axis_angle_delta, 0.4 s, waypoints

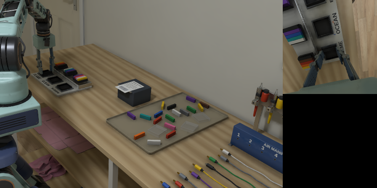R 380 580 809, 0 1 -100, -100 -7 0, 49. Base. Camera -224 -1047 1533, 54 71 -45, 81 -58 6

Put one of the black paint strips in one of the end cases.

position: -0.1 0.0 -0.1; gripper: 4.4
